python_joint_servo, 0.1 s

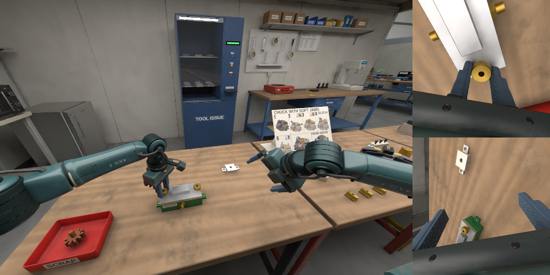R joints 72 84 -70 136 -117 62 114, 434 -285 170, 63 14 -77, -62 -51 -60, 110. L joints 83 18 -87 77 -96 89 -66, 523 65 73, 0 0 -100, -83 56 1, 28. Torso joints 349. Base. Camera 118 -19 506, 87 -19 -46, -21 -98 0
right.servo_j([1.258, 1.466, -1.224, 2.365, -2.040, 1.089, 1.986])
right.gripper.move(0.110)
left.servo_j([1.450, 0.322, -1.525, 1.336, -1.682, 1.558, -1.147])
left.gripper.move(0.028)
torso.move(0.349)
base.move(0.000, 0.000, 0.000)

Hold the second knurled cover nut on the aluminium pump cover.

right.servo_j([1.258, 1.466, -1.225, 2.365, -2.039, 1.088, 1.986])
left.servo_j([1.458, 0.320, -1.536, 1.330, -1.669, 1.546, -1.647])
left.gripper.move(0.000)
